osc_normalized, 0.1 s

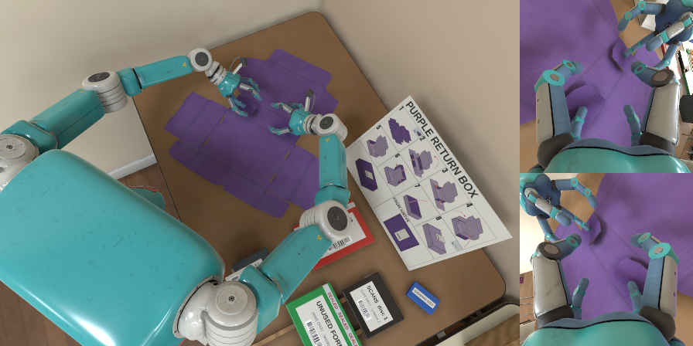R 603 -75 68, 10 80 -59, -7 -58 -81, 99, tips 0 -52 123, 51 0 124, 0 60 123, -51 0 124. L 601 44 65, 11 -80 -59, 9 -59 80, 93, tips 0 51 124, 50 0 124, 0 -55 123, -50 0 124. Base. Camera 122 -297 1018, 28 18 -94, 53 -85 -1

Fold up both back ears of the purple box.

[0.004, -0.051, 0.100, -0.067, 0.009, 0.000, -0.90, 0.000, 0.000, 0.000, 0.000, 0.000, 0.000, 0.000, 0.004, -0.006, 0.000, 0.000, 0.000, 0.003, 0.049, 0.099, 0.063, 0.022, 0.002, -0.81, 0.000, 0.000, 0.000, 0.000, 0.000, 0.000, 0.000, -0.010, -0.001, 0.000, 0.000, 0.000, 0.000, 0.000, 0.000]
